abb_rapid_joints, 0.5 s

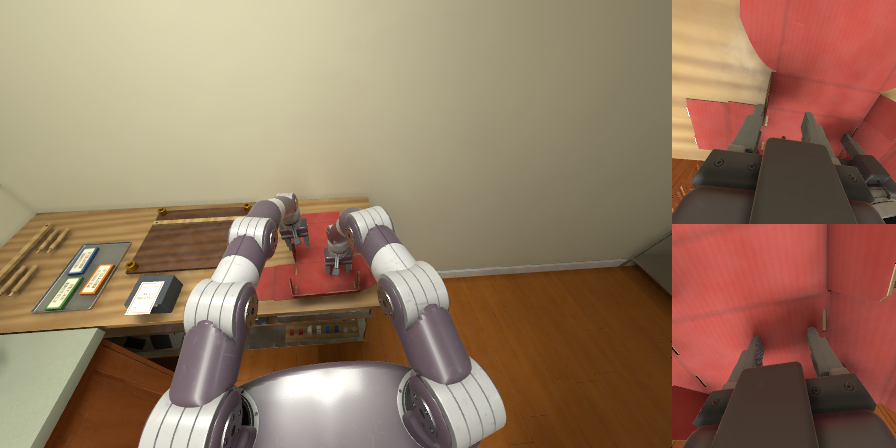R joints -15 66 16 65 0 33 15, 527 -61 15, 1 0 -100, 1 -100 0, 65. L joints -9 71 11 42 5 55 8, 609 82 85, 1 -7 -100, 2 -100 7, 55. Torso joints 868. Base. Camera 15 -7 842, 67 -6 -74, -9 -100 0
T_ROB_R: MoveAbsJ [-15.3,66.0,15.6,65.2,-0.1,33.0,14.7], vmax, fine, tool0;
T_ROB_R: g_MoveTo 64.8;
T_ROB_L: MoveAbsJ [-9.4,71.1,11.2,41.8,4.9,54.8,8.0], vmax, fine, tool0;
T_ROB_L: g_MoveTo 54.9;
Set_torso [867.5];
Set_base [0.0,0.0,0.0];

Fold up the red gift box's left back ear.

T_ROB_R: MoveAbsJ [-15.2,67.3,15.9,64.5,0.0,32.1,14.5], vmax, fine, tool0;
T_ROB_L: MoveAbsJ [-10.1,80.2,10.3,35.5,21.0,52.1,-1.2], vmax, fine, tool0;
T_ROB_L: g_MoveTo 54.7;
Set_torso [866.2];
